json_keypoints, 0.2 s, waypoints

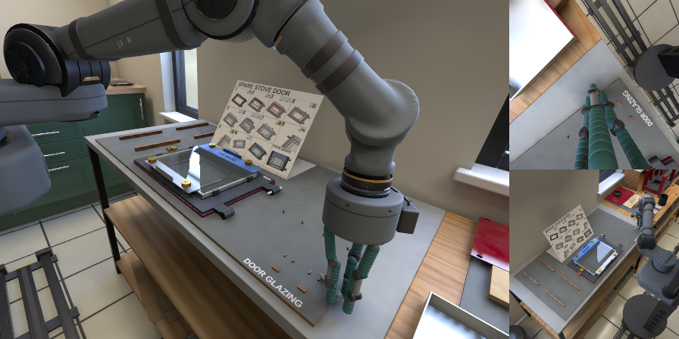R 446 -451 27, -5 -9 -99, -100 -3 5, 18. Base. Camera 123 -526 385, 67 61 -43, 69 -72 7
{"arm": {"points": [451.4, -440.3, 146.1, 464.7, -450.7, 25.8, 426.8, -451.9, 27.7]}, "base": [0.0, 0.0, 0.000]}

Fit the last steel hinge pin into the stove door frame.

{"arm": {"points": [451.5, -440.6, 150.7, 455.7, -450.7, 30.8, 435.7, -451.8, 31.9]}, "base": [0.0, 0.1, 0.000]}
